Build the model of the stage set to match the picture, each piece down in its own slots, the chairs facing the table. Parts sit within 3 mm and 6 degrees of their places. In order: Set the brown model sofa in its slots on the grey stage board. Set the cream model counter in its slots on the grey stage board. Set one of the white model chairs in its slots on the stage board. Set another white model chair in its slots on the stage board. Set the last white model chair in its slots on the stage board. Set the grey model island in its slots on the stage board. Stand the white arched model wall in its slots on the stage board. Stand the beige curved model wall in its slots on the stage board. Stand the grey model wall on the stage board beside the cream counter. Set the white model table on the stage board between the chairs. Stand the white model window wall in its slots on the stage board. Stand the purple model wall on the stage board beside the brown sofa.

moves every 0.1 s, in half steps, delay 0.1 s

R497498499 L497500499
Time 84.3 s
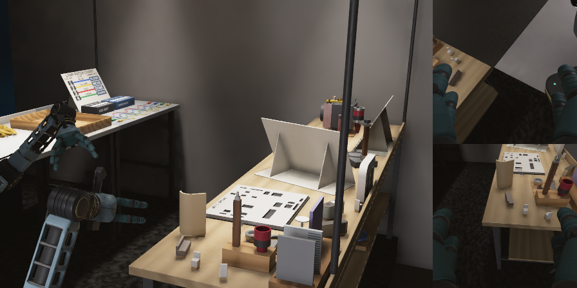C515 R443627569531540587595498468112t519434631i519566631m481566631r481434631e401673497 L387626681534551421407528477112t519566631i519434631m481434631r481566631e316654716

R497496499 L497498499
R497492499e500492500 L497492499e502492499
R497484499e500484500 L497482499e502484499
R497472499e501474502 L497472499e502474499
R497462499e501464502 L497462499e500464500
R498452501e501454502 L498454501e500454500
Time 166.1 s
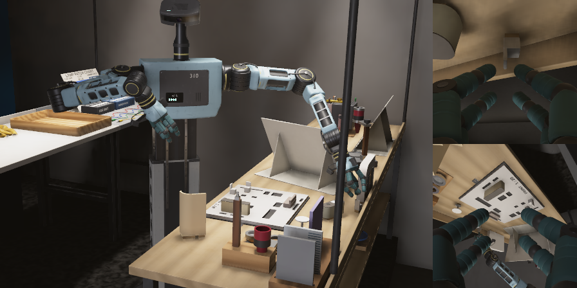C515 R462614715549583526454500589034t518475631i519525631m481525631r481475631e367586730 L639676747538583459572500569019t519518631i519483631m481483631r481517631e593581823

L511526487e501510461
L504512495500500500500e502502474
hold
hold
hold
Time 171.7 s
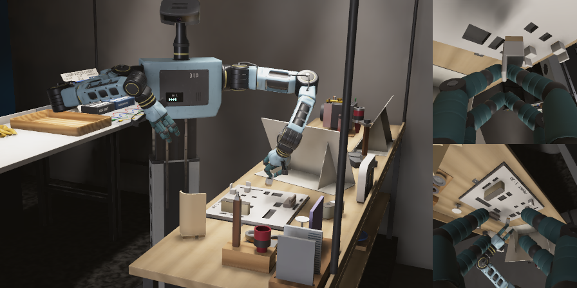C515 R462614715549583526454499589034t518475631i519525631m481525631r481475631e367586730 L557664771481576562402490482000t519506630i519492630m481495630r481505630e592580797

L440538519502580504500e461518405
L456542515502568504500
L474542510501548502500
L486542508500530500500
R501498502 L494530506e487524484
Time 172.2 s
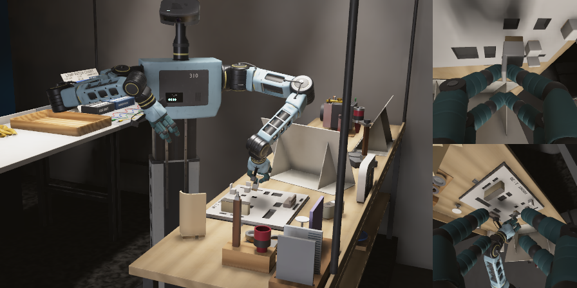C515 R462614715549583526454499589034t518475631i519525631m481525631r481475631e367586730 L547671775513574565406488532000t519506630i519492630m481495630r481505630e585584780

L497518504
hold
hold
hold
hold
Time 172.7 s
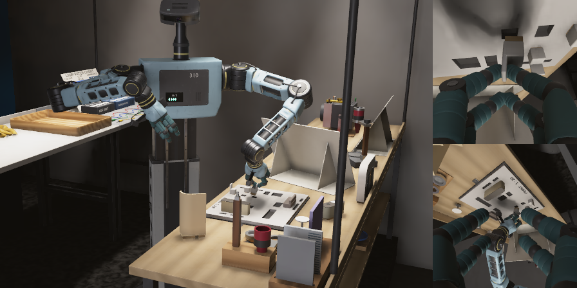C515 R462614715549583526454499589034t518475631i519525631m481525631r481475631e367586730 L546675775518575564408488538000t519506630i519492630m481495630r481505630e584587778

L501502502498502501500
L502506504496504497500
L500510504495506496500
L500512504495508496500
L500512504
L501510502
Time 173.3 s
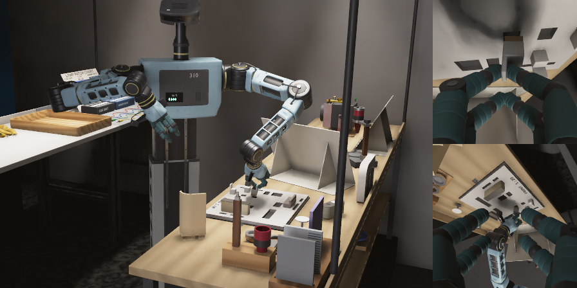C515 R462614715549583526454499589034t518475631i519525631m481525631r481475631e367586730 L547676775521576562409491541000t519506630i519492630m481495630r481505630e583588778

L502508499
hold
L503502496
L501502497497500499500
L500504500496500497500t500476485i500538469
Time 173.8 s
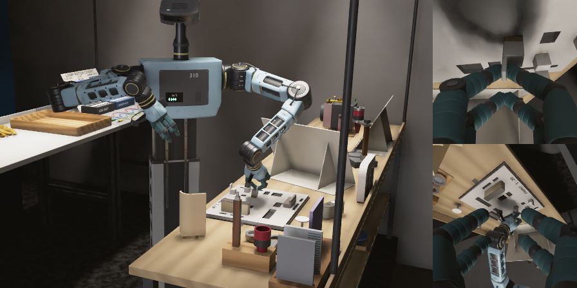C515 R462614715549583526454499589034t518475631i519525631m481525631r481475631e367586730 L547678775521576562410491542000t519506630i519492630m481495630r481505630e583588777

L498506505491500496500
L497506511485500494500e508504514
L496506514480500493500e513506525
L494506515479500491500e511512524
L494508515482500492500
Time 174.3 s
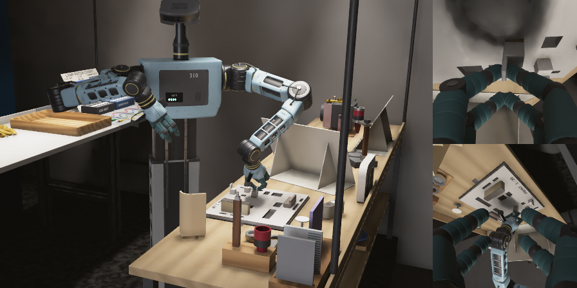C515 R462614715549583526454499589034t518475631i519525631m481525631r481475631e367586730 L547679776524579556410497543000t518507630i519492630m481495630r481505630e584589778

L495510512484500493500
L496508509
hold
hold
L499502503498500501500
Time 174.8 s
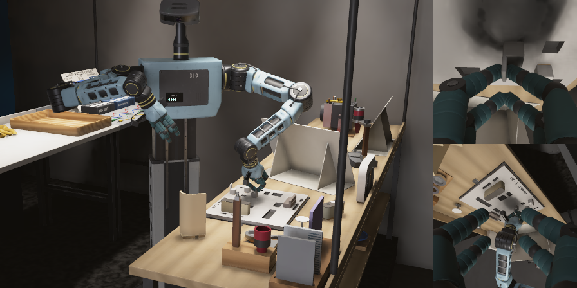C515 R462614715549583526454499589034t518475631i519525631m481525631r481475631e367586730 L546680777527583549410504543000t518506630i519492630m481495630r481505630e585590781

hold
hold
L501500502t500480489i500533477m500529479r500471479
L498498501t500492496i500514493m500512493r500488493
Lt500501500i500499500m500499500r500501500
Lt500503500i500497500m500497500r500503500
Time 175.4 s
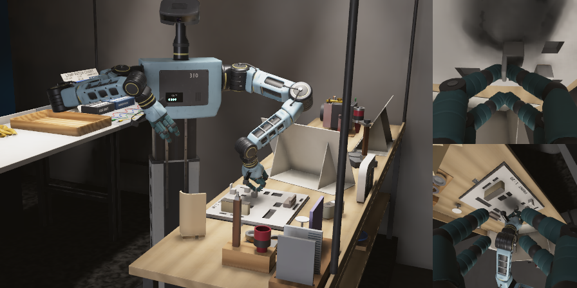C515 R462614715549583526454499589034t518475631i519525631m481525631r481475631e367586730 L546680777527583549410504543000t518507630i519492630m481495630r481505630e585590781

Lt500505500i500495500m500496500r500504500
L498496501t500517500i500484499m500484500r500516500
L498480496t500527501i500473500m500473501r500527501
L496462489t500522501i500478500m500475501r500525501
L504438470498506501500
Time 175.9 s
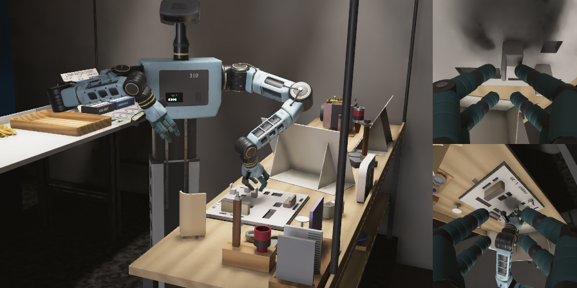C515 R462614715549583526454499589034t518475631i519525631m481525631r481475631e367586730 L546680777527583549410504543029t518523631i519478631m481481631r481519631e585590781

L519422451497512504500i500495500
L549418427497516504500
L576426410497520506500
L603442400497522506500m500499500r500501500
L617456397497522506500
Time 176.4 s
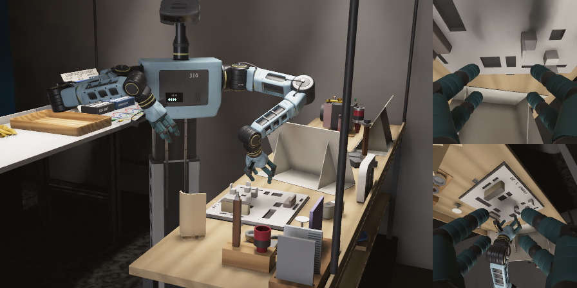C515 R462614715549583526454499589034t518475631i519525631m481525631r481475631e367586730 L551667767528585545413503549055t518536631i519464631m481465631r481535631e587583784

L626470397496524505500e505474509
L631480398496524505500e500476496
L638492402495524503500e495484487
L640504405495524503500
L640514410495526503500
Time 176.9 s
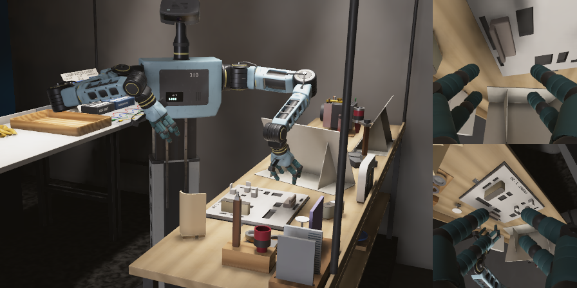C515 R462614715549583526454500589034t518475631i519525631m481525631r481475631e367586730 L574661747530587540421500561055t518536631i519464631m481464631r481536631e589578786

L639524417495526503500
L630536433495524503500
L614544449496522500500
L589550472496518500500
L564550488495514498500
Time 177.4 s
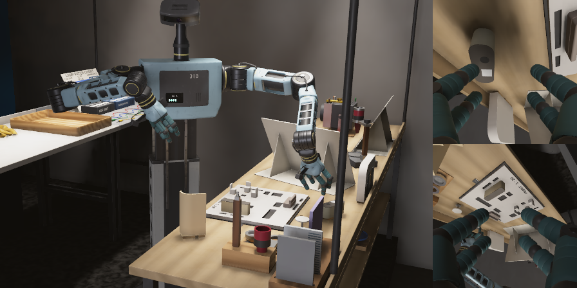C515 R462614715549583526454500589034t518475631i519525631m481525631r481475631e367586730 L599666732532589533431498572055t518536631i519464631m481464631r481536631e586580781

L538536498
hold
L508508502
hold
L501500502500502500500
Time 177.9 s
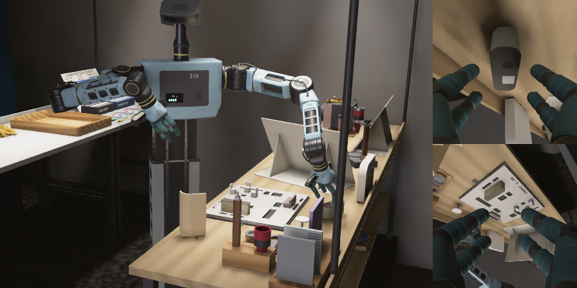C515 R462614715549583526454500589034t518475631i519525631m481525631r481475631e367586730 L608673730534589530435500576055t518536631i519464631m481464631r481536631e585583779

L499500503
hold
hold
L505516509
L510536515
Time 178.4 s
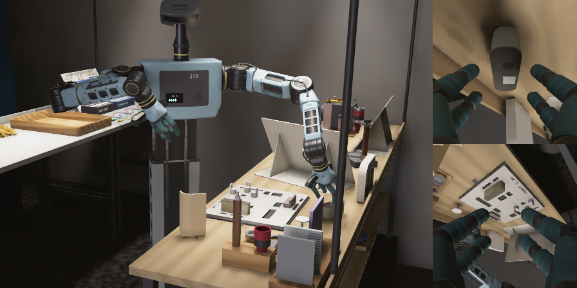C515 R462614715549583526454499589034t518475631i519525631m481525631r481475631e367586730 L608673730535589529436500577055t518536631i519464631m481464631r481536631e585584779

L516554521
L520562523
L520556521
L517544518
L511528512499500498500
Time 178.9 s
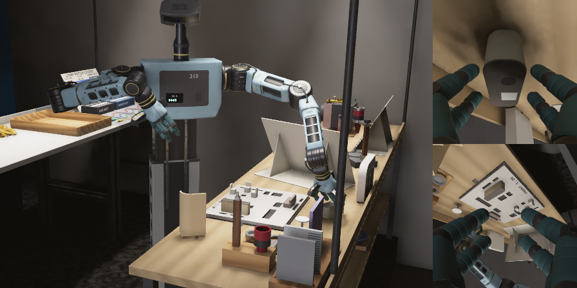C515 R462614715549583526454499589034t518475631i519525631m481525631r481475631e367586730 L611683733534589530435500576055t518536631i519464631m481464631r481536631e584588779

hold
hold
hold
hold
Lt500494500i500506500m500506500r500494500
Lt500488500i500512500m500512500r500488500
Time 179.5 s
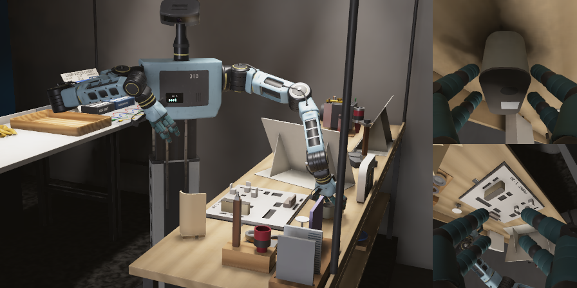C515 R462614715549583526454499589034t518475631i519525631m481525631r481475631e367586730 L613686734535589530435500576055t518536631i519464631m481464631r481536631e583590778

Lt500488500i500512500m500512500r500488500
Lt500498500i500503500m500503500r500497500
Lt500494498i500510497m500510497r500490497
Lt500488496i500519494m500519494r500482494
L499496503t500483494i500525491m500525491r500475491
L498484501500496500500t500485495
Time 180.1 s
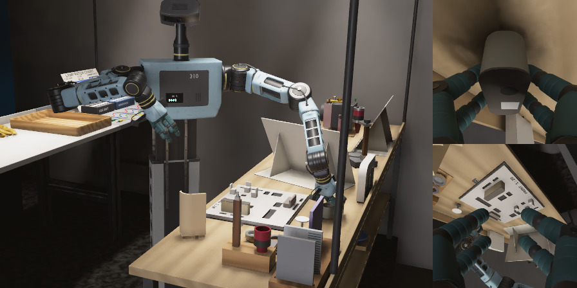C515 R462614715549583526454499589034t518475631i519525631m481525631r481475631e367586730 L613686734535589529435500576035t518525631i519474631m481474631r481525631e583590778

L496468502500492500500i500523492r500477492
L486448503500478500500
L472434506499462498500t500486496
L446428509499446498500
L423428513500432496500
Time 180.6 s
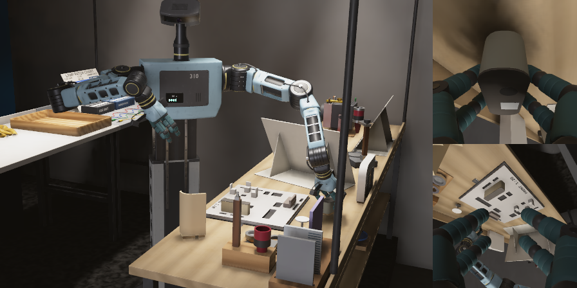C515 R462614715549583526454499589034t518475631i519525631m481525631r481475631e367586730 L611680735532589532429500570034t518524630i519475630m481475631r481525630e585587780

L400434518501424497500
L386444521503418496500
L378454523503418496500e501486497
L375464525503416496500e501488497
L373472526503416496500
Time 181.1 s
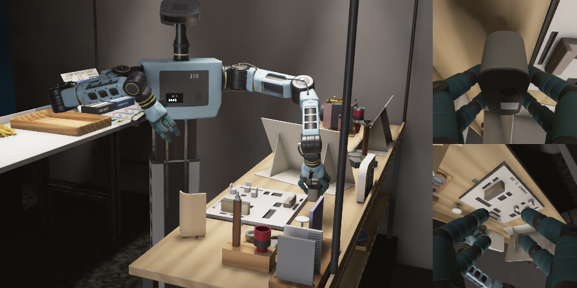C515 R462614715549583526454499589034t518475631i519525631m481525631r481475631e367586730 L593668738516589543405503530034t518524630i519475630m481475631r481525630e586583781

L371480527504416498500
L371486527504416498500
L370490528504416500500
L370496528504416500500
L370502528504416500500
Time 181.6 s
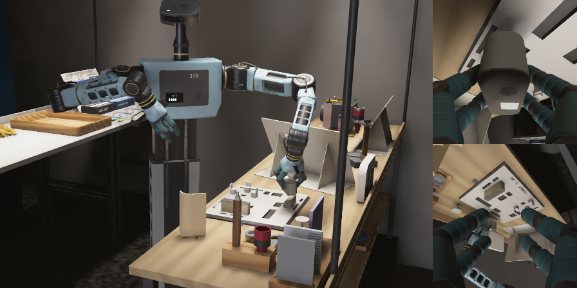C515 R462614715549583526454499589034t518475631i519525631m481525631r481475631e367586730 L569665742493588547403505477034t518524630i519475630m481475631r481525630e587582784

L370508528504416500500
L371516527504416500500
L376526527504418500500e504514516
L386536526504420500500e503514514
L407544521504430503500
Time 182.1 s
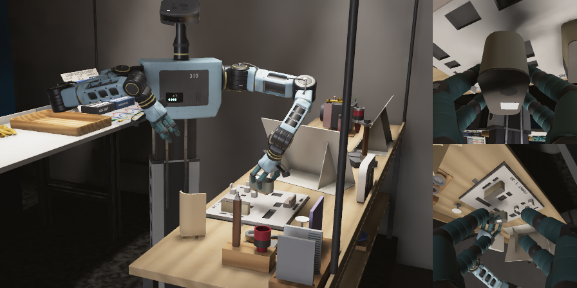C515 R462614715549583526454499589034t518475631i519525631m481525631r481475631e367586730 L544667747471587539429508430034t518524630i519475630m481475631r481525630e589584788

L430552518504440503500
L457552512501458502500
L477550508501474502500
L489536504498486501500
hold
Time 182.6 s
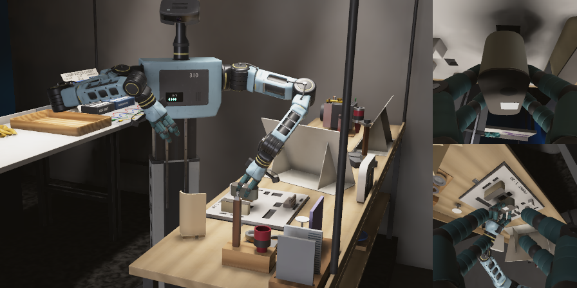C515 R462614715549583526454499589034t518475631i519525631m481525631r481475631e367586730 L531676749458587528458509410034t518524630i519475630m481475631r481525630e589588789

hold
hold
hold
L501500502
L501504502502500499500
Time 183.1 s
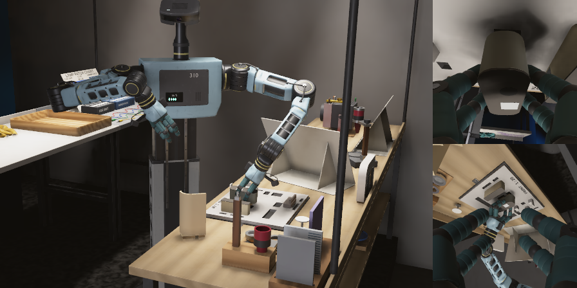C515 R462614715549583526454499589034t518475631i519525631m481525631r481475631e367586730 L530679749457587526461508408034t518524630i519475630m481475631r481525630e588589789

L501508502
L498512501504502498500
L498512501
L498512501
L501510502
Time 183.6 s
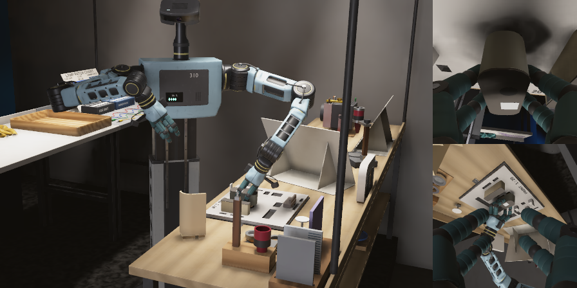C515 R462614715549583526454499589034t518475631i519525631m481525631r481475631e367586730 L531681749458586528460510409034t518524630i519475630m481475631r481525630e588590787

L503506501
L503504501499500498500
L501502502496500493500
L498502501
L496500500496500493500
